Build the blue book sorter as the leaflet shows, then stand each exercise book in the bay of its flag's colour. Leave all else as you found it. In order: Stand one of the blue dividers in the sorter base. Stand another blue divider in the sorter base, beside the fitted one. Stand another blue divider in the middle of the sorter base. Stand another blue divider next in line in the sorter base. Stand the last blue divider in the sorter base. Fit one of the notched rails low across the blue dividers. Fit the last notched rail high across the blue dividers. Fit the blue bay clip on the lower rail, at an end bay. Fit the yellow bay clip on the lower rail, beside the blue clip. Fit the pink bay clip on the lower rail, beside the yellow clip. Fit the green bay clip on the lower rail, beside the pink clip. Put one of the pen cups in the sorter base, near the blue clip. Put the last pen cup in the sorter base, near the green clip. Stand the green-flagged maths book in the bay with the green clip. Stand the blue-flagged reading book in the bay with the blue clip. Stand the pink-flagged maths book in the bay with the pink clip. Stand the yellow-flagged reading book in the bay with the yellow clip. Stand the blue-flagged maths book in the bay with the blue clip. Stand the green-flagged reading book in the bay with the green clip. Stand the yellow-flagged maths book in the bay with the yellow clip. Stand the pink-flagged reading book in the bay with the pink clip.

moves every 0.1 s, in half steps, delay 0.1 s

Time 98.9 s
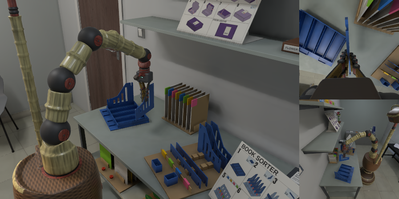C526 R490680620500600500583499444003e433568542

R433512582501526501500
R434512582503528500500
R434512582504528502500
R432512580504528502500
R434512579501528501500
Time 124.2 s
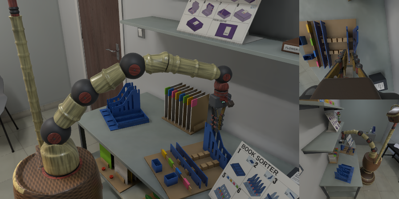C526 R584677530501600500592500538015e481588509

hold
hold
R496496501
R494496503
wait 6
R496514498500498500500
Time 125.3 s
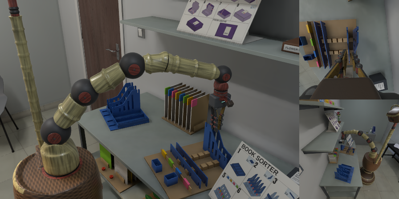C526 R583677530500600500592500538015e481588509

R496536498501498501500
R496556498
R499564499
R497568500
R497564500
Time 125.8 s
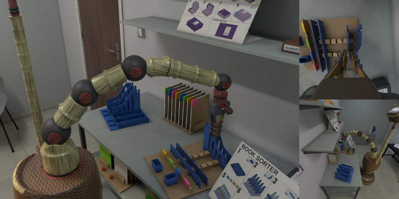C526 R583688530500600500592500539015e483591509

R497548500
R497530500499500499485
R497514500
hold
R497498500
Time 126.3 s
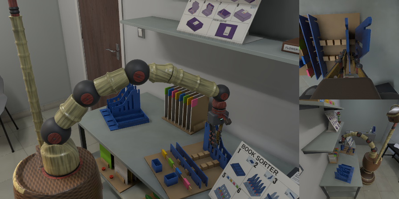C526 R583701530500600500592501539015e485595510

hold
hold
hold
hold
hold
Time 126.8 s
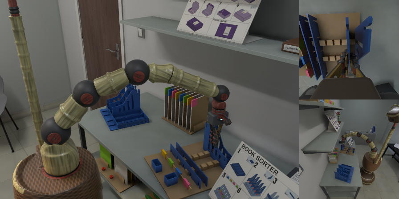C526 R583701530500600500592500539004e485595510

R499470501
R497442503
R494412503
R487402506501504499500
R465408527500514500500
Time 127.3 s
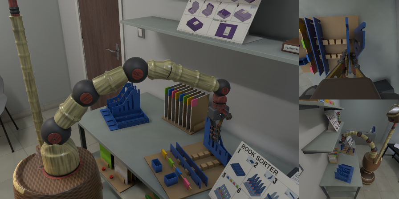C526 R583691530500600500592500539003e483591510

R438434548501524501500
R420464564500532500500
R413484571500534500500
R413498573500534503500
R413502573501532504500
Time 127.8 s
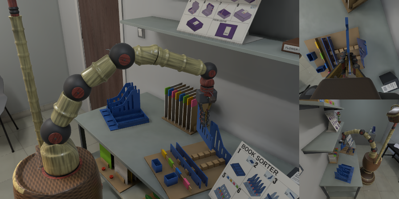C526 R567677543501600500598499517003e469577514

R416502574501530501500
R416502574501528501500
R416500574501528501500
R416502574501528501500
R416502574501528501500
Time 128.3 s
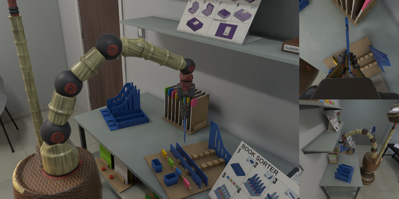C526 R544678563500600499599500489003e455570520

R414504572501528501500
R417504572501528501500
R417502572501528501500
R417504572503530503500
R418504574504530502500
